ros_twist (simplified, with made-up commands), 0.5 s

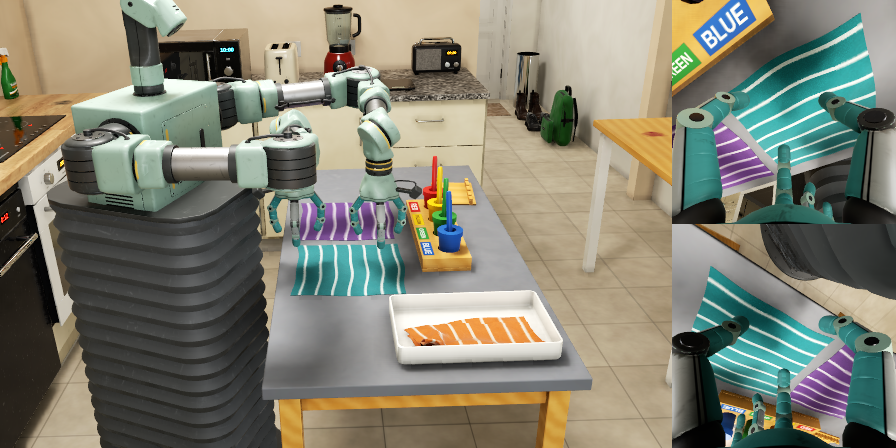R 283 132 94, 0 0 -100, -38 92 0, 88, tips 0 -52 146, 45 26 147, -45 26 146. L 458 202 83, 0 0 -100, 39 -92 0, 87, tips 0 52 147, 45 -26 147, -45 -26 147. Base. Camera 907 -1142 739, -35 84 -41, 93 37 -3

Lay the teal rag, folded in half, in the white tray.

right_twist: {linear: {x: 0.000, y: -0.001, z: 0.000}, angular: {x: 0.00, y: 0.00, z: 0.00}}
right_gripper: {position: 0.088}
right_thumb: {thumb_x: 0.000, thumb_y: 0.000, thumb_z: 0.000}
right_index: {index_x: 0.000, index_y: 0.000, index_z: 0.000}
right_middle: {middle_x: 0.000, middle_y: 0.000, middle_z: 0.000}
left_twist: {linear: {x: 0.007, y: -0.001, z: -0.097}, angular: {x: 0.00, y: 0.00, z: 0.00}}
left_gripper: {position: 0.088}
left_thumb: {thumb_x: 0.000, thumb_y: 0.000, thumb_z: 0.000}
left_index: {index_x: 0.000, index_y: 0.000, index_z: 0.000}
left_middle: {middle_x: 0.000, middle_y: 0.000, middle_z: 0.000}
cmd_vel: {linear: {x: 0.000, y: 0.000}, angular: {z: 0.000}}
